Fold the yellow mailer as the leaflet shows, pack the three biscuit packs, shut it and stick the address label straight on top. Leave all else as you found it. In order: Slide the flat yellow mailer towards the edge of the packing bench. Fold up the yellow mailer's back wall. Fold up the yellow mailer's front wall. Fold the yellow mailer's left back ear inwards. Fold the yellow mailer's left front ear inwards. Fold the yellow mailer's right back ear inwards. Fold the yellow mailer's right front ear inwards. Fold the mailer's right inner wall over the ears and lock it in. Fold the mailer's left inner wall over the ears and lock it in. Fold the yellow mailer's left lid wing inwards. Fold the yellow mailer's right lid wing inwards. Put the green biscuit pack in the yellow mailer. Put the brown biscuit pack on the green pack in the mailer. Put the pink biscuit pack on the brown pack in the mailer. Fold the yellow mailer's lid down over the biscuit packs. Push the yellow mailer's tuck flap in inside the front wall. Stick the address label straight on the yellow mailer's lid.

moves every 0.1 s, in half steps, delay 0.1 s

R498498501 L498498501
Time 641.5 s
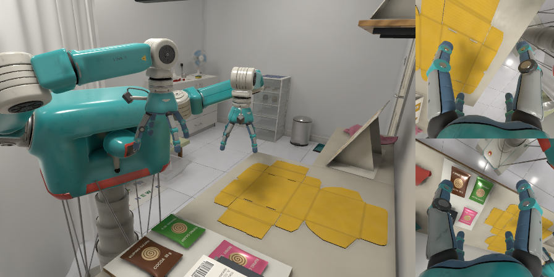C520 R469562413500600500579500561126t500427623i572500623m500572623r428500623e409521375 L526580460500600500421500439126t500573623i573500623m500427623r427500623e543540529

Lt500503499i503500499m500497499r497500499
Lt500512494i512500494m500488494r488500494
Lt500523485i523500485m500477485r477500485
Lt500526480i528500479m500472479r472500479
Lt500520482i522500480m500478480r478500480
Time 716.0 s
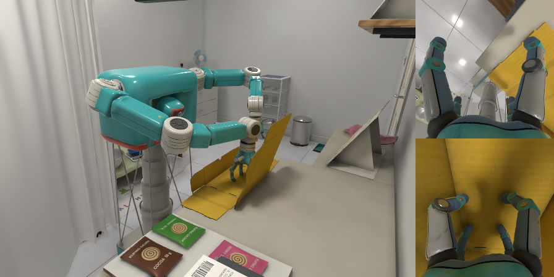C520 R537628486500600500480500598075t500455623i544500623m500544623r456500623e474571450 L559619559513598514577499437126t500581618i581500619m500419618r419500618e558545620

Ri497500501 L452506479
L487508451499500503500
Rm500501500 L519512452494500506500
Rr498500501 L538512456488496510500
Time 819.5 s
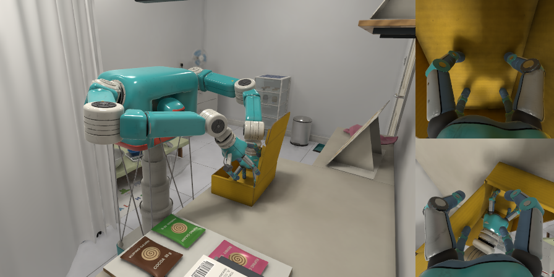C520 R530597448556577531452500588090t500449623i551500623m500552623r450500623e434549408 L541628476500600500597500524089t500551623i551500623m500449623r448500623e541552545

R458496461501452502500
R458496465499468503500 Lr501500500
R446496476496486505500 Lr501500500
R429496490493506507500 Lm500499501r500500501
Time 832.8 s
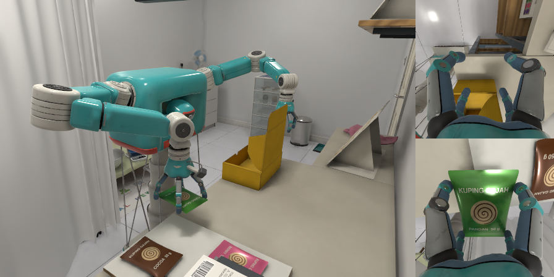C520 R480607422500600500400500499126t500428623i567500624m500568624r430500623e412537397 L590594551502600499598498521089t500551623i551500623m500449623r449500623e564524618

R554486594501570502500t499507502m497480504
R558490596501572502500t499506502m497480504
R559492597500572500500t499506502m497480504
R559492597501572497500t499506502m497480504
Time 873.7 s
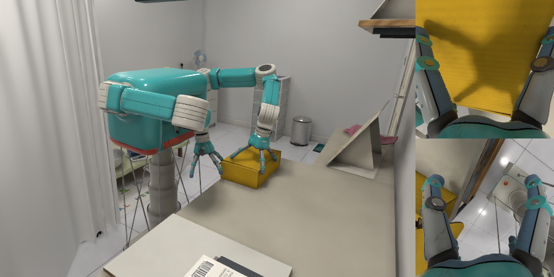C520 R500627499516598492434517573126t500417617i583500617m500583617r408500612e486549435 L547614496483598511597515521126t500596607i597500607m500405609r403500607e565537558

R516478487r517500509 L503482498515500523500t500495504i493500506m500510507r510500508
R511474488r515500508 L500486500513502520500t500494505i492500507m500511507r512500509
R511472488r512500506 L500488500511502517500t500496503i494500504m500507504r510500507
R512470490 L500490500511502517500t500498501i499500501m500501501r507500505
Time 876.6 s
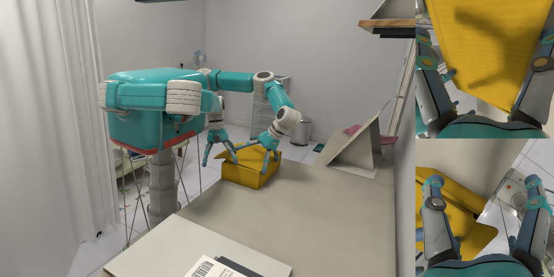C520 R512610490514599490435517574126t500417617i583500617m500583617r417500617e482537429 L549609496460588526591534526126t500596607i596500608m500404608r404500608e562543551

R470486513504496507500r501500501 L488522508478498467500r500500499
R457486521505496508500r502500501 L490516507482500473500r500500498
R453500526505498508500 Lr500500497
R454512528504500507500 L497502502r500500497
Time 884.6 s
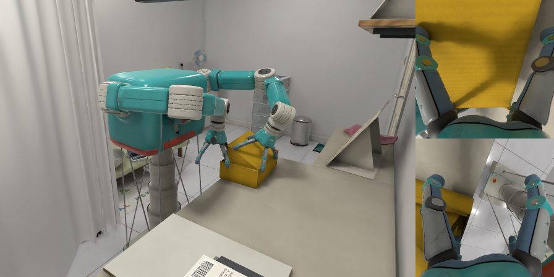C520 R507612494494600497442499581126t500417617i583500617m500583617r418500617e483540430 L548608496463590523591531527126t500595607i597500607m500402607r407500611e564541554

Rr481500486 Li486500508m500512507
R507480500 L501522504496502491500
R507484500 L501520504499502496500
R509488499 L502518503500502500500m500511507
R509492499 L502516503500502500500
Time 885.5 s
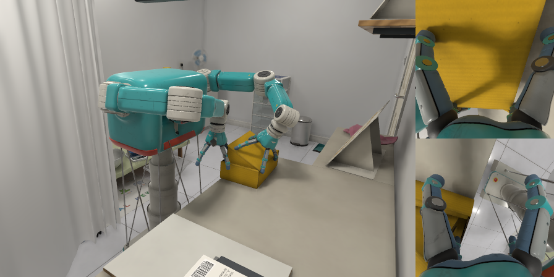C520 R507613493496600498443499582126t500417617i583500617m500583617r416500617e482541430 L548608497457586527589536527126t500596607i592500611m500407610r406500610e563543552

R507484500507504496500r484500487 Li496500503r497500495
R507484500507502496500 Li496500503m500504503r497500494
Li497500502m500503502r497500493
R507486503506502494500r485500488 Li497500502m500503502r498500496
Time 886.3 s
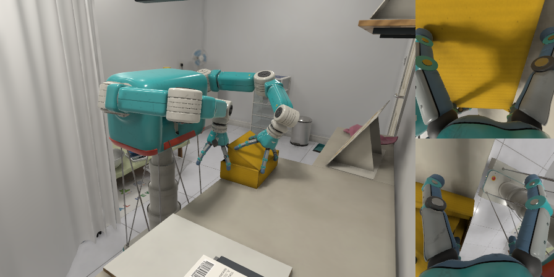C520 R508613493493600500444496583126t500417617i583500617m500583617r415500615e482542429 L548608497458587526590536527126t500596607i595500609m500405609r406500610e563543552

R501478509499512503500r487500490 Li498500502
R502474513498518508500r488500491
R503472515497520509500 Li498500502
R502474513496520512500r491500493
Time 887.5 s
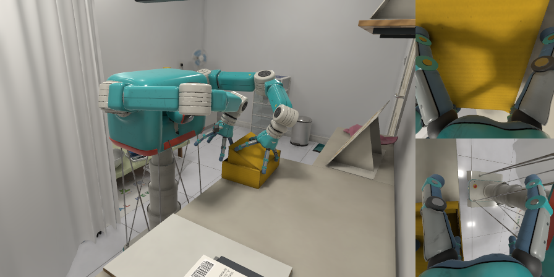C520 R506604500461592496473493596126t500417617i583500617m500583617r417500617e489540441 L549609497460588524591533526126t500595607i597500607m500404608r404500608e563543553

Rr496500497 L492506503497502495500r493500488
L492504503r494500488
Li497500502r501500500
Rr493500496 Lr504500503
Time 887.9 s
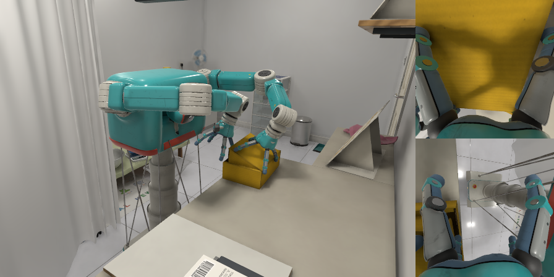C520 R507604499461592496473493596126t500417617i583500617m500583617r419500618e489540441 L549610497461589524591533526126t500596607i596500608m500403607r398500602e563543553

Rr493500495 Lr506500505
R503494498500502493500r492500495 L497504502499500496500r506500504
R502496496497498485500 L498504504498500494500r506500504
R499498496495496477500 L498506504497500495500i499500501r507500504
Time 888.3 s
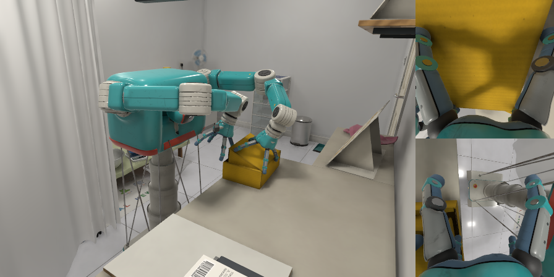C520 R507604499463593496472493596126t500417617i583500617m500583617r419500618e489540441 L549610496462590523591531526126t500596607i596500608m500403607r400500605e563542553

R498500497495494474500r492500495 L499506506497498495500r507500503
R497500495495494474500 L501506504497498492500m500502502r506500502
R497500495495494474500r493500495 L502504506497498492500r504500500
R487500494497486473500 L501504504r502500497
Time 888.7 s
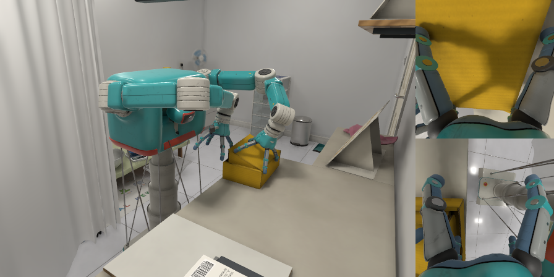C520 R506605498480597490466502594126t500417617i583500617m500583617r417500617e488536439 L549610496466592520592529526126t500596607i597500607m500403607r403500607e564541555

R470498494499474469500 Lr500500496
R460494479502468470500 L498506504496500491500r498500494
R459488453505470482500r501500501 L496514505487500477500r497500492
R464484430506472491500r505500503 L495518503482500469500r496500491
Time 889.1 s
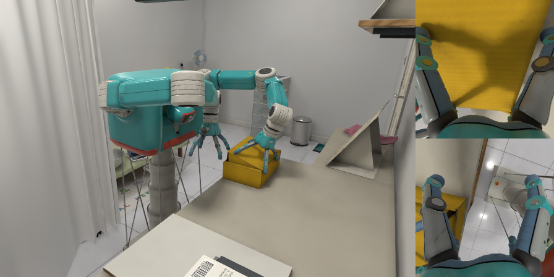C520 R501605494501599489450510586126t500417617i583500617m500583617r411500613e484532434 L549612497471594518593524526126t500596607i596500608m500404608r402500607e565540556

R468484415507472496500r505500504 L497520502481500467500r495500490
R473484412505474497500r504500503 L498514501484500475500m500502501r495500490
R481486412502476496500 L498506501r500500498
R492486412499478496500 L498500501498500497500r504500504
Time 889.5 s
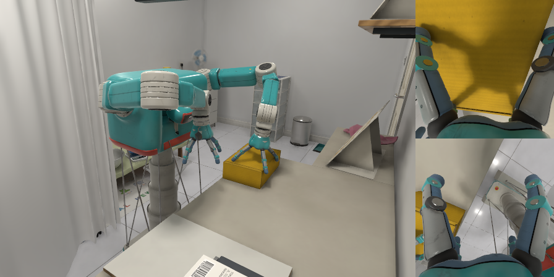C520 R495602476507600494435509575126t500417617i583500617m500583617r416500617e468530416 L549616497490599506597508524126t500596607i596500608m500405608r398500602e566535560

R503488410497482495500e417490454 Lr505500505
R510490410495486496500e424488464 Lr504500503
R514490409495488496500 Lm500499500r503500502
R514490409494486494500 Lm500499499r503500501
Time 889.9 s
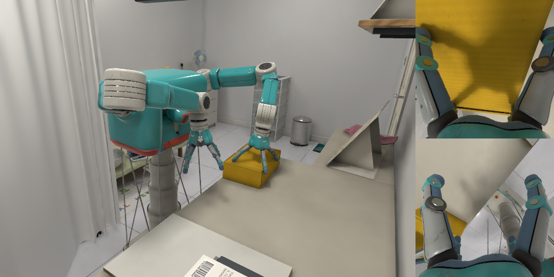C520 R496600457511599493426513566126t500417617i583500617m500583617r417500617e449528405 L549616497491599505597508524126t500596607i596500608m500406609r402500607e566535560

R514490409494486494500 Lm500499499r503500500
R509492430495490496500 Lr503500499
R504494466 Lm500499499r503500498
Li499500500r501500496
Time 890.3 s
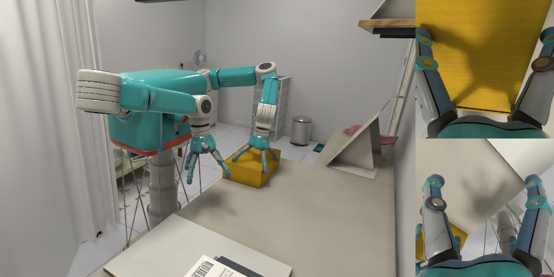C520 R499599440515599491421517559126t500417617i583500617m500583617r417500617e436529401 L549616497491599505597508524126t500596607i596500608m500405609r404500609e566535560

Li499500500r499500495
Li500500501r497500493
R498498501 Li501500499r496500492
L498496501i501500499r495500490
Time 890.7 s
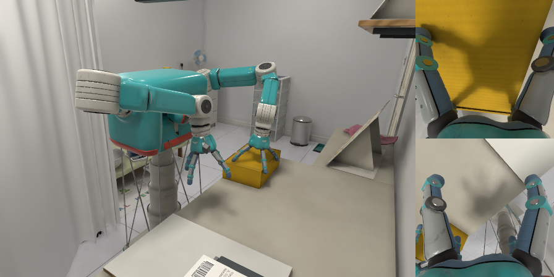C520 R499599440515599491421517559126t500417617i583500617m500583617r417500617e436529401 L549616497491599505597508524126t500596607i596500608m500405609r402500607e566535560

L499468503502500503500r495500490
L499438503504500507500i500500499r496500491
L499422503505500508500r502500500
L499428503505500508500r504500504
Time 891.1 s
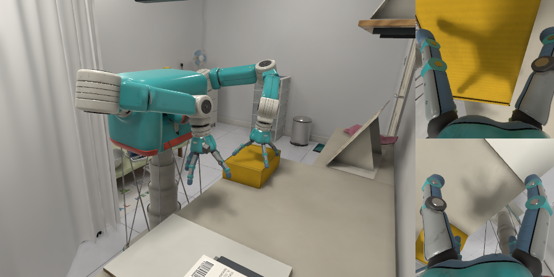C520 R499599440515599491421517559126t500417617i583500617m500583617r417500617e436529401 L549608497487599507596511524126t500595607i593500611m500405608r399500603e566532561

L499454503r504500504
Lr502500501
L498496501
hold
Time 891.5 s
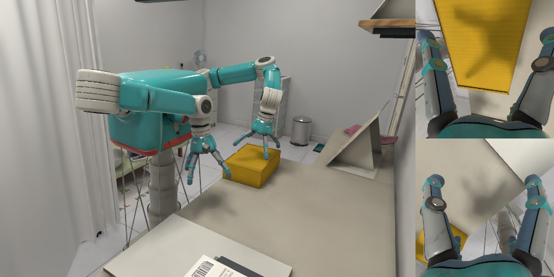C520 R499599440515599491421517559126t500417617i583500617m500583617r417500617e436529401 L549600498484598509596513525126t500596607i593500611m500405608r406500611e565529562

hold
Rt500501501i502500499m500498501r498500499
Rt500505503i506500497m500495503r494500496
Rt500508505i508500495m500492505r493500496
Rt500509505i511500493m500491505r491500494
Ri509500494
Rr495500496
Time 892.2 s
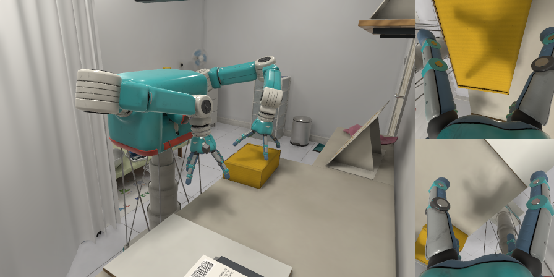C520 R499599440515599491421517559126t500424621i590500613m500576621r410500613e436529401 L549600498484598509596513525126t500596607i593500611m500405608r407500611e565529562

Rr496500497
Ri501500499
hold
Re499518496
Re499540491
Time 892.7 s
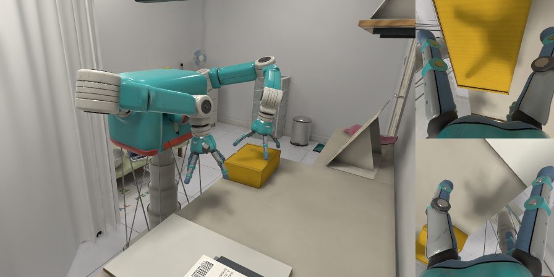C520 R499599440515599491421517559126t500428623i595500610m500573623r404500608e436529401 L549600498484598509596513525126t500596607i593500611m500405608r407500611e565529562

R498498501500498500500e498552489
Re499558491
Re500558493
Re499556496
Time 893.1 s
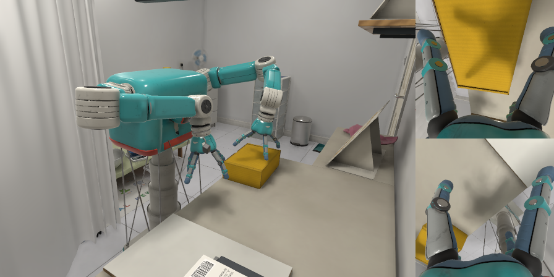C520 R499599440515599491421517558126t500428623i595500610m500573623r404500608e435539399 L549600498484598509596513525126t500596607i593500611m500405608r407500611e565528562

Re501558497
Re503562501
R498496497497500499500t500503500i501500499m500496500e501558502 L501494502t500496503i510500490m500504502r490500490
R488496467493498493500t500512500m500487500e469532496 L520492508501500490500t500488510i501500498m500512509r499500498
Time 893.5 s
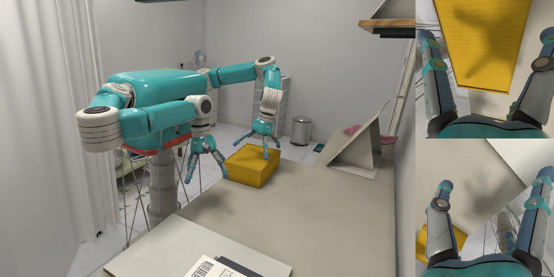C520 R499599440515599491421517558126t500428623i595500610m500573623r404500608e435551398 L549600498484598509596513525126t500596607i593500611m500405608r407500611e565528562

R478496433487494484500t500512500 L544486519500500481500t500488510i499500499m500512508r501500499
R470494414485492481500t500511500m500489500e401488488 L554480524499500477500t500489509i497500502m500511508r503500502
R470492414485492481500t500507500m500488500e401486495 L557480525501502476500t500487508i500500499m500511507r500500499
R472492413484492479500t500505500m500488500 L559480524501502476500t500487506i502500497m500513506r498500497
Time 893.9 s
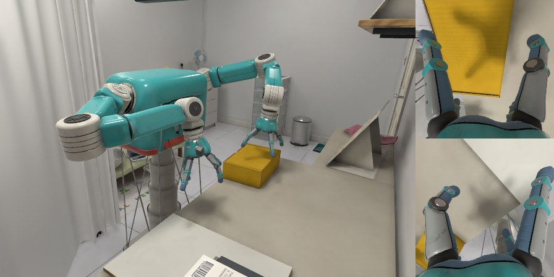C520 R495599428524596485421528554106t500440623i595500610m500560623r404500608e422554396 L557598501495599509597502525126t500584617i591500613m500416617r409500613e565525565

R471492412482492480500t500505500m500488500 L559480524501502476500t500488504i503500496m500514505r497500496
R470492414482494480500t500505500m500488500 L555480526499500477500i503500496m500512503r497500496
R473494415484494479500t500507500m500488500 L555482526499500477500i508500493m500511501r492500493
R473494412485492481500t500508500m500488500 L557482525501502476500t500499500i515500486m500513500r486500486
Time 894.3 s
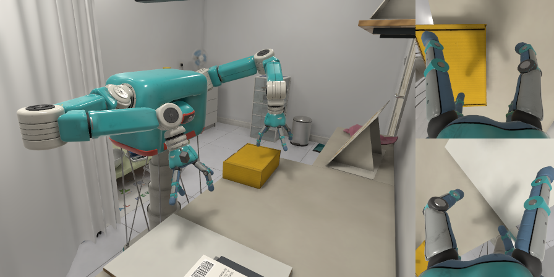C520 R490597409539589475423546545086t500447623i595500610m500546623r404500609e401548398 L571594506513599509596485524125t500569623i590500614m500431623r410500614e565521570

R473492412485492481500t500509500m500488500 L556482523501502476500t500496500m500512500
R472496413485490477500t500508500m500488500 L556482523499502477500t500490500m500504500
R474500414486488471500t500509500m500489500 L556482523499500477500t500489500m500504500
R478506416489484464500t500512500m500495500 L534488516500500486500t500490500m500502500r496500495
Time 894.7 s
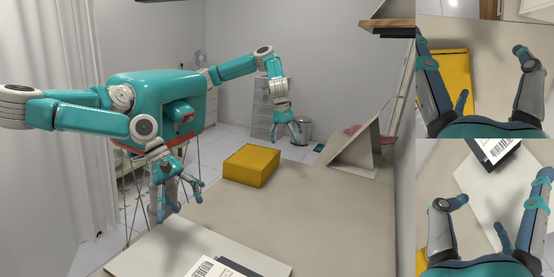C520 R485597389553579469429562534062t500457623i595500610m500533623r404500609e386537404 L584591511530595509592469523107t500564623i603500602m500444623r400500604e565518575

R480512415490480459500t500512500m500496500 L512494504t500498501i495500505m500512500r503500503
R482514414490478456500t500512500 Lt500503500i501500500m500501500r498500498
R482514421491478458500t500506498i501500499m500488496r501500501 L498498501t500499500i492500506r506500505
R488508448495484470500t500503500i502500498m500499500r500500499 Lt500497499i492500505r507500505
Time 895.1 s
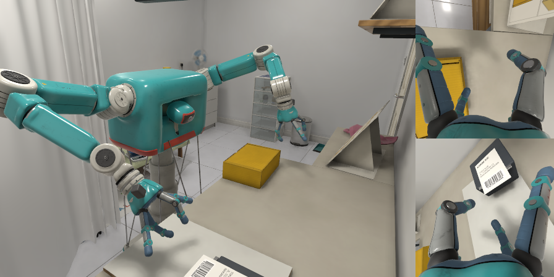C520 R481599371577558472446581520042t500470623i595500610m500526623r404500609e380533408 L588589513536593509590463523094t500557624i599500606m500450623r401500606e565517576

Rt500502500r500500499 Li488500509r510500507
R501494497r499500499 Li488500509r511500507
Rr499500500 Li488500508r511500507
Rr500500501 Li490500507r510500507
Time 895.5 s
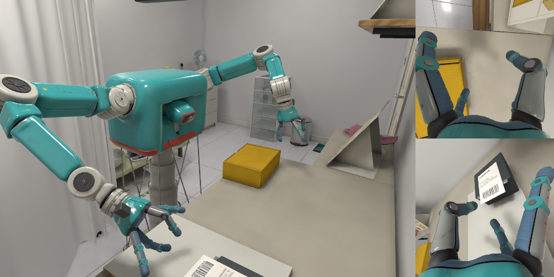C520 R480600364585547477455588515036t500474623i594500610m500524623r404500608e381536407 L588589513536593509590463523095t500554623i588500614m500446623r410500612e565517577

Rr501500501 Li485500507r512500508
Li487500505r512500507
Li487500503r513500505
Rr498500498 Li489500501r513500502
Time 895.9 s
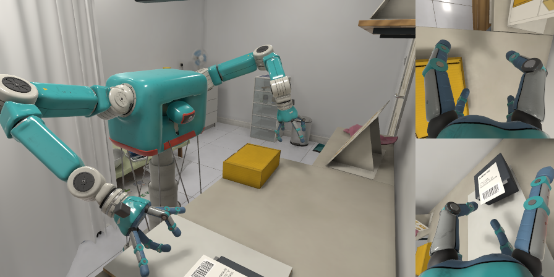C520 R480600364585547476455588515036t500475623i594500610m500525623r405500610e381536407 L588589513536593509590463523095t500554623i573500622m500446623r423500621e565517577

Li488500500r511500501
Li488500500r511500500
Lt500501500i495500500r511500500
Li496500500r504500500
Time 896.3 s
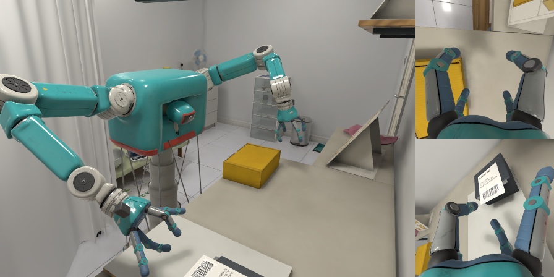C520 R480600364585547476456588515036t500475623i594500610m500525623r406500610e381536407 L588589513536593509590463523095t500554623i559500623m500446623r438500623e565517577

Lt500500501r504500500
Lt500493501i484500500m500515500r514500500
Lt500499500i499500500m500499500r502500500
Lt500493500i489500500m500510500r510500500
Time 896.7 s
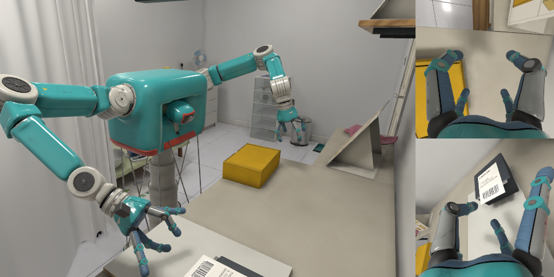C520 R480600364585547476456588515036t500475623i594500610m500525623r406500610e381536407 L588589513536593509590463523092t500554624i553500623m500448623r446500624e565517577

Lt500503500i506500500m500493500r495500500
R500498500t500503500i502500498m500496500r498500498 Lt500503500e501490497
R513512491497498492500t500506498i501500499m500490497r499500499
R526528481494498487500t500502500i502500498m500497500r498500498 L498496501499500498500
